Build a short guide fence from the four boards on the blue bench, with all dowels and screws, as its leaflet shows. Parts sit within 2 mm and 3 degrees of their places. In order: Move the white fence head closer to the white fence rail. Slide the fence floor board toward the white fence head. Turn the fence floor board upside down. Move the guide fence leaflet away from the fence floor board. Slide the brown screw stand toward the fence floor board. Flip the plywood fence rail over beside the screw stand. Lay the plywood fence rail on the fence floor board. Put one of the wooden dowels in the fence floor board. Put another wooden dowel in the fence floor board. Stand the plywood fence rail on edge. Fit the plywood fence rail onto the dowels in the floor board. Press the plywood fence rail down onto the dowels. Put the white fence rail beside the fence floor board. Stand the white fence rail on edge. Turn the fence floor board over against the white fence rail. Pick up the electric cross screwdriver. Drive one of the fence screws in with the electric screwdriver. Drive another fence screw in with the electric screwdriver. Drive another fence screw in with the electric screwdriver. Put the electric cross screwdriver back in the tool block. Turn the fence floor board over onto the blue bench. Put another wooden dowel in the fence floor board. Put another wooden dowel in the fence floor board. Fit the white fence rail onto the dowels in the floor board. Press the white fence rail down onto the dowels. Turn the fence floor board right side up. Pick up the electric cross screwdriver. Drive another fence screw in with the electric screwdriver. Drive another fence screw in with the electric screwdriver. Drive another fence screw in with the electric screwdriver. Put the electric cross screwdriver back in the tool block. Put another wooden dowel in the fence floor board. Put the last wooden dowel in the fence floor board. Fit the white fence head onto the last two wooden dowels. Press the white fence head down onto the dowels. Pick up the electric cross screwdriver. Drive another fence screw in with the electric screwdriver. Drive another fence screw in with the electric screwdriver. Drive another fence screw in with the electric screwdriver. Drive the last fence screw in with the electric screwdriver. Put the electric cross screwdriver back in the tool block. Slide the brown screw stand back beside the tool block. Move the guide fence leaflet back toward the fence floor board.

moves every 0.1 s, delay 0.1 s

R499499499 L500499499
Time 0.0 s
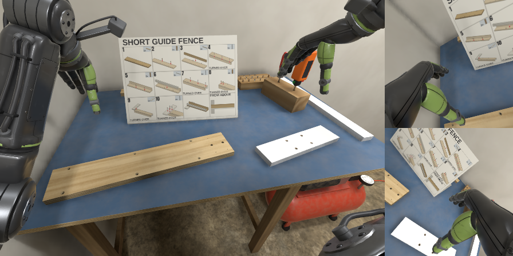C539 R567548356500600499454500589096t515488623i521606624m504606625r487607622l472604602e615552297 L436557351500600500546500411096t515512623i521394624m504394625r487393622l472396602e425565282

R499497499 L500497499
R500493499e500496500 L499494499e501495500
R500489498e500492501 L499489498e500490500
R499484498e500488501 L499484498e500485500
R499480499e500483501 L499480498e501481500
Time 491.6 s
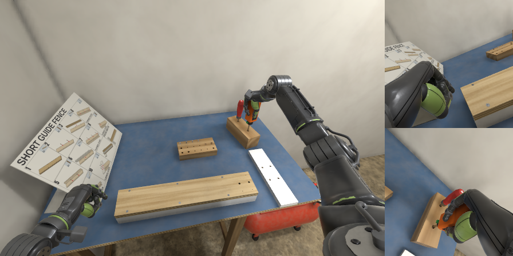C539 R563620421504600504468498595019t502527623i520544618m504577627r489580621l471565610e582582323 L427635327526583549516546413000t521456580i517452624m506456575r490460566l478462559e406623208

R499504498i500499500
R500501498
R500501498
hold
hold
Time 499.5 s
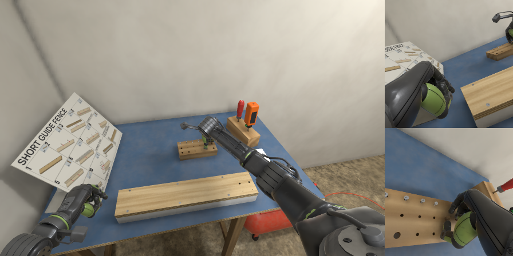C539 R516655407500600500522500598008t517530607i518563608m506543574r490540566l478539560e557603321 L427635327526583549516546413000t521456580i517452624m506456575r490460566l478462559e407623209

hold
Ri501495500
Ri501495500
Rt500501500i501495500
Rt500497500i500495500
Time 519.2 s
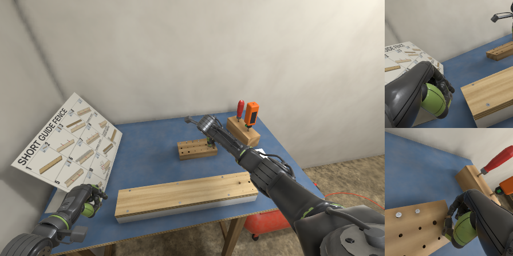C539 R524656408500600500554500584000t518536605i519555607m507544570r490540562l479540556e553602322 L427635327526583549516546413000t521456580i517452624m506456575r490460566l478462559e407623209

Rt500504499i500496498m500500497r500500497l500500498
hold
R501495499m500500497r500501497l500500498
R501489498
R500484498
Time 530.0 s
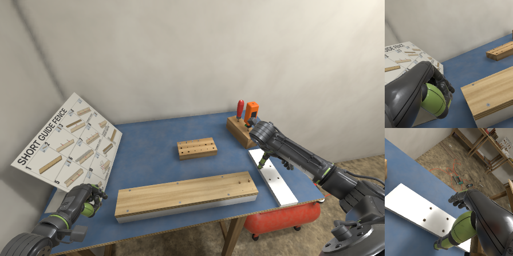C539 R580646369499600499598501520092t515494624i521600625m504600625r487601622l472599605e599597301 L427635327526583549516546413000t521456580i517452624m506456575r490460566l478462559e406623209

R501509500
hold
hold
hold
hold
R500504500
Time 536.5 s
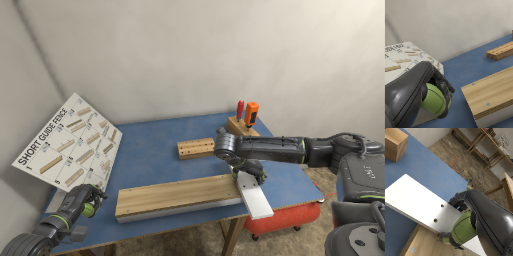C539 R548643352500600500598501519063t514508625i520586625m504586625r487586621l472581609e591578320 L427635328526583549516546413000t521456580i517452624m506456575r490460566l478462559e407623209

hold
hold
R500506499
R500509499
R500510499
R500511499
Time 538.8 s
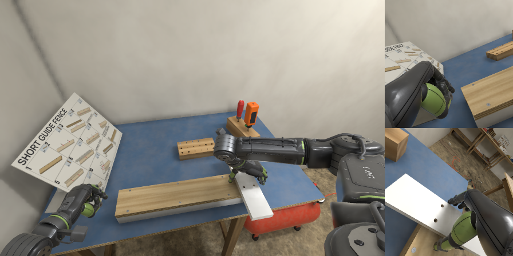C539 R548644352500600500598500519090t515493624i521597627m504600625r487599622l473595607e591578319 L427635327526583549516546413000t521456580i517452624m506456575r490460566l478462559e406623209

R500477498
R500473498i500499500e502485503
R500482499
R500493499
hold
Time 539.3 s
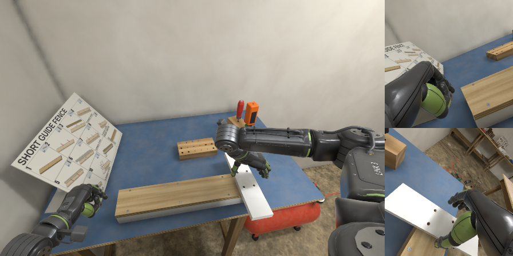C539 R548634352500600500598500519085t515497625i521596626m504596625r487597622l473597606e593573320 L427635327526583549516546413000t521456580i517452624m506456575r490460566l478462559e406623209

hold
hold
Rt517509501i501507498m500504500
Rt546535495i502519493m500514499r500509498l499502499
Rt558563478i504538480m500535494r499520496l496507497
Rt539581459i505537476m500544485r496537484l491518488
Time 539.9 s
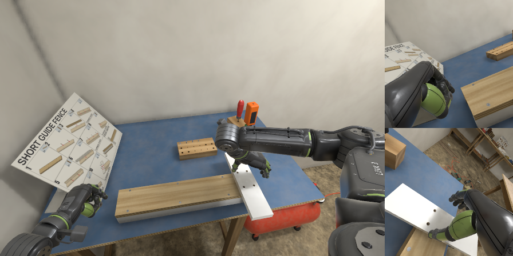C539 R548634352500600500598500519078t546514625i522608622m504605625r487602621l472598606e593573320 L427635327526583549516546413000t521456580i517452624m506456575r490460566l478462559e406623209

Rt500577454m500537482r496532484l489522482
Ri502510490m500518487r497526482l492516485
Rt488519487i501504496m500510491r499508493
Rt497500501i497492509m500497502r500500499l498504495
Rt497486510i491462525m499462518r501475515l500495505
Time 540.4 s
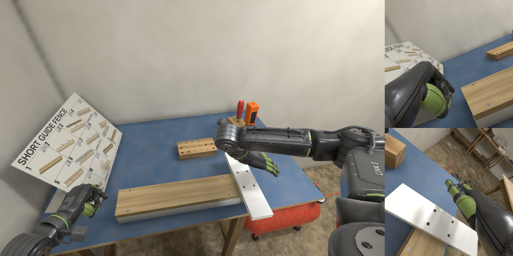C539 R548634352500600500598500519031t562600576i527641599m504650606r483641602l461620588e593573320 L427635327526583549516546413000t521456580i517452624m506456575r490460566l478462559e406623209

Rt486473513i491429528m500412507r504426511l505462517
Rt473461508i494422516m502405470r506405476l514425502
Rt466458496i499441501m503435450r506429453l516426470
Rt475472493i500470496r503471452l506456459
Rt486483494i501490498l505489469
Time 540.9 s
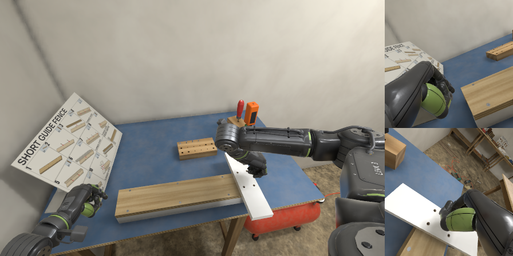C539 R548634352500600500598500519000t532556586i517554626m506545583r489542580l472541580e593573320 L427635327526583549516546413000t521456580i517452624m506456575r490460566l478462559e406623209

Rt495496496i501496499m500499496l504500492
R498500498500500499500t498498498i500497499l501500496
R495504495501500495500t498498498i500498499l501500498e487492511
R492509492502500489500e475485520
R490510492503500486500e467485523
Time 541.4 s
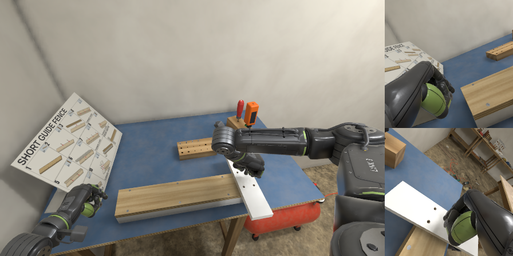C539 R547635351505600501598495520000t522544581i517547624m506543575r490540566l478539560e590572322 L427635327526583549516546413000t521456580i517452624m506456575r490460566l478462559e406623209

R491510492503501487500e467488520
R495508495502501492500i500502501e478494512
R499507497t499501500i500502501e489499505
R501507498e497503501
R501508498
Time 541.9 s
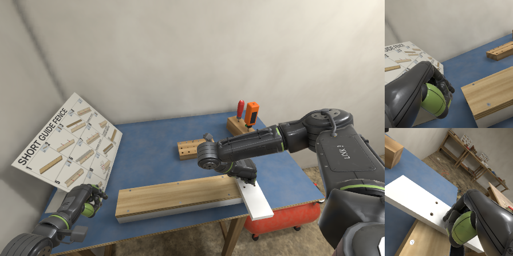C539 R545640349520598504596479518000t521544581i518546624m506543575r490540566l478539560e578567330 L427635327526583549516546413000t521456580i517452624m506456575r490460566l478462559e407623209

R501512499i499502501
R501515499i499503501
R501518499
R502519499i499503501
R503519499
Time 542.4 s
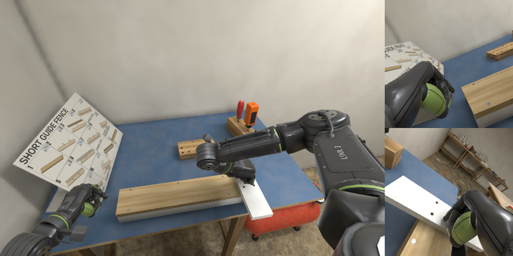C539 R545641350521598506596478518000t521544581i517548624m506543575r490540566l478539560e577568332 L427635328526583549516546413000t521456580i517452624m506456575r490460566l478462559e407623211

hold
hold
hold
hold
R503519499
hold
R503519499i499503501
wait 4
R503512499
R503505499
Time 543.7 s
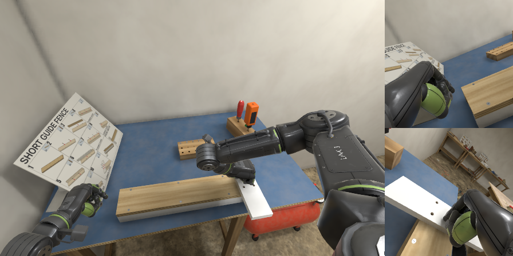C539 R545641351521598506596478518000t521544581i517548624m506543575r490540566l478539560e577568332 L427635328526583549516546413000t521456580i517452624m506456575r490460566l478462559e407623211

R503499499
R504493499
R513491500
R520494500i500499500
R516501500i500498499
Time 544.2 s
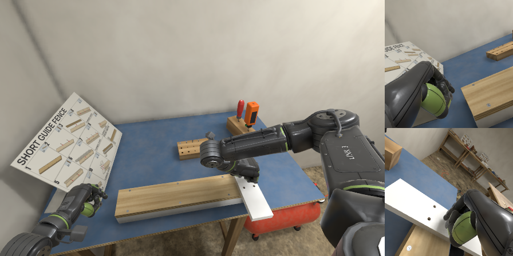C539 R547639349520598504596479519000t521544581i517550625m506543575r490540566l478539560e580567328 L427635327526583549516546413000t521456580i517452624m506456575r490460566l478462559e406623209

R506505500
R500507500i500499500
R499507499i500499500
R499508499e496500502
R500511499
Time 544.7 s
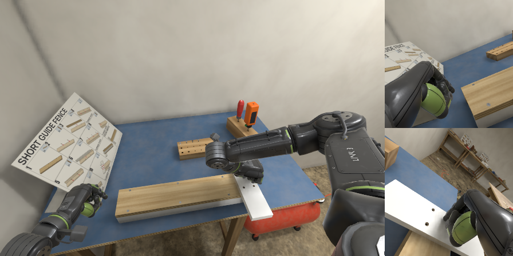C539 R551641350520598504596479518000t521544581i517548625m506543575r490540566l478539560e583567328 L427635328526583549516546413000t521456580i517452624m506456575r490460566l478462559e407623210

R500514499i500499500
R501517499i500499500
hold
Ri500499500
R502517500
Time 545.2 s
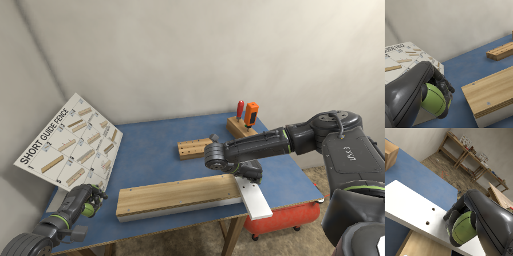C539 R551642351521597506596478518000t521544581i517549625m506543575r490540566l478539560e582567330 L427635328526583549516546413000t521456580i517452624m506456575r490460566l478462559e407623211

Ri500498499
Ri500499500
Ri500498500
hold
Ri500499500
Ri500498499
R502518500
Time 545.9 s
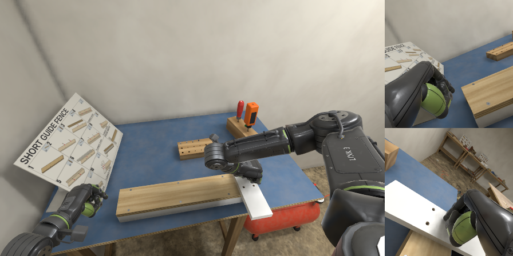C539 R551642352522597506596478518000t521544581i517549625m506543575r490540566l478539560e582567330 L427635328526583549516546413000t521456580i517452624m506456575r490460566l478462559e407623211

R502519500i500499500
hold
hold
hold
hold
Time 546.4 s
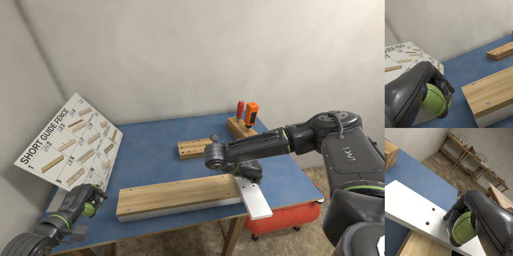C539 R551642352522597506596478518000t521544581i517549625m506543575r490540566l478539560e582568330 L427635328526583549516547413000t521456580i517452624m506456575r490460566l478462559e407623211

hold
R502512500
R502505500
R502498499i500498499
R501489499
R500476499e505487499
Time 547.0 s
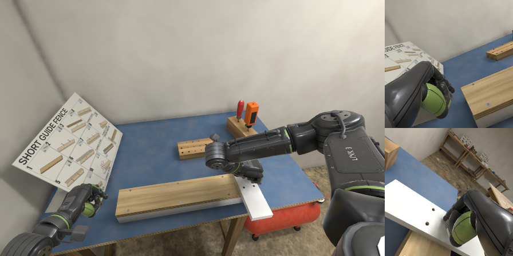C539 R551641350520598504596479518000t521544581i517548624m506543575r490540566l478539560e582567328 L427635328526583549516546413000t521456580i517452624m506456575r490460566l478462559e407623210

R499468497e504480500
R500477497e501482501
R500491498e499492501
Re498499501
hold
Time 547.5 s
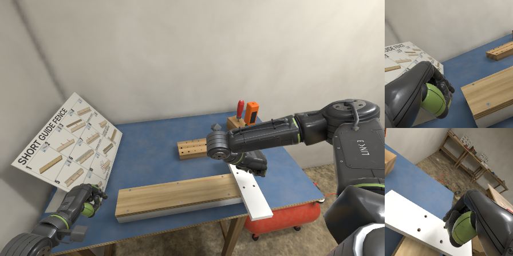C539 R551631350520598504596480519000t521544581i518545624m506543575r490540566l478539560e584560328 L427635327526583549516546413000t521456580i517452624m506456575r490460566l478462559e406623209

hold
Rt500501508i499510503m500500504r500500501
Rt498492529i497530505m499505522r500499513l500498505
Rt496468543i499547504m498527543r499509538l500500526
Rt495449535i504551499m498552545r497545553l497525546
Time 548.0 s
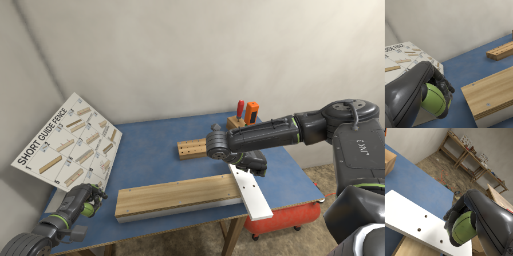C539 R551631350520598504596480519000t520544590i517554626m505543581r490540569l478539561e584560327 L427635327526583549516546413000t521456580i517452624m506456575r490460566l478462559e406623209

Rt496453516i503534496m499553528r498564541l493560539
Rt498470500i502519495m500533510r499551519l494563517
Ri502509497m500519500r500529501l498539498
Ri502507498r500512498l500516493
hold
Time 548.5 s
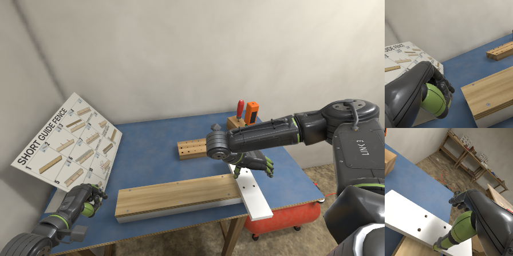C539 R551631350520598504596480519096t515490623i519600626m504600626r488600623l472598606e584560327 L427635327526583549516546413000t521456580i517452624m506456575r490460566l478462559e406623209

Rr500503499
hold
hold
R502492510499495500500t500510501i500495501m500494500r500494500l500496502
R504483522499490501500t500517501i500488501m500488500r500488500l500492505
